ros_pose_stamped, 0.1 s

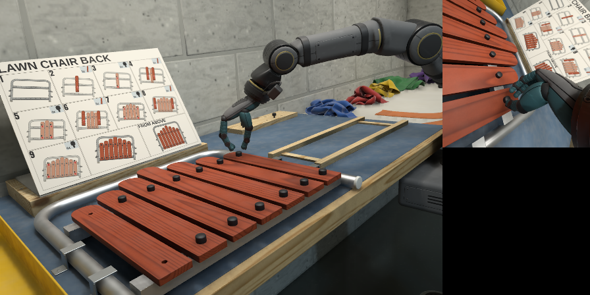R 407 512 67, 0 0 -100, 81 59 0, 15, tips 13 26 104, 20 53 105, 5 53 106. Base. Camera -163 1063 289, 72 -64 -27, -68 -73 -10
pose: {position: {x: 0.4070, y: 0.5116, z: 0.0668}, orientation: {x: -0.456, y: -0.890, z: 0.000, w: 0.003}}
gripper: {position: 0.0148}
thumb: {thumb_x: 0.0128, thumb_y: 0.0257, thumb_z: 0.1044}
index: {index_x: 0.0202, index_y: 0.0534, index_z: 0.1053}
middle: {middle_x: 0.0051, middle_y: 0.0529, middle_z: 0.1058}
base: {forward: 0.0000, left: 0.0000, turn_left: 0.000}

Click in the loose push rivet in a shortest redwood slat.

pose: {position: {x: 0.4082, y: 0.5120, z: 0.0646}, orientation: {x: -0.456, y: -0.890, z: 0.000, w: -0.004}}
gripper: {position: 0.0069}
thumb: {thumb_x: 0.0127, thumb_y: 0.0291, thumb_z: 0.1043}
index: {index_x: 0.0201, index_y: 0.0484, index_z: 0.1052}
middle: {middle_x: 0.0051, middle_y: 0.0475, middle_z: 0.1052}
base: {forward: 0.0000, left: -0.0002, turn_left: 0.000}
